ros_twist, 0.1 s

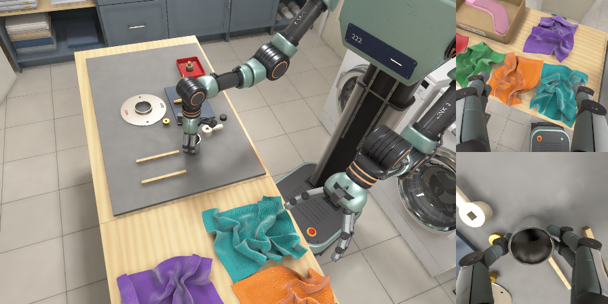R 584 -275 52, 0 0 -100, 72 70 0, 50, tips 0 -36 145, 12 31 146, -12 32 146. L 603 239 269, 58 0 -82, 0 -100 0, 126, tips 0 75 145, 12 -74 147, -12 -74 147. Base. Camera 994 346 933, -43 -46 -78, -78 62 7

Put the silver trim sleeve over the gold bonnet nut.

right_twist: {linear: {x: 0.001, y: -0.003, z: 0.006}, angular: {x: 0.00, y: 0.00, z: 0.00}}
right_gripper: {position: 0.035}
right_thumb: {thumb_x: 0.000, thumb_y: 0.000, thumb_z: 0.000}
right_index: {index_x: 0.000, index_y: 0.000, index_z: 0.000}
right_middle: {middle_x: 0.000, middle_y: 0.000, middle_z: 0.000}
left_twist: {linear: {x: 0.000, y: 0.000, z: 0.000}, angular: {x: 0.00, y: 0.00, z: 0.00}}
left_gripper: {position: 0.126}
left_thumb: {thumb_x: 0.000, thumb_y: 0.000, thumb_z: 0.000}
left_index: {index_x: 0.000, index_y: 0.000, index_z: 0.000}
left_middle: {middle_x: 0.000, middle_y: 0.000, middle_z: 0.000}
cmd_vel: {linear: {x: 0.000, y: 0.000}, angular: {z: 0.00}}
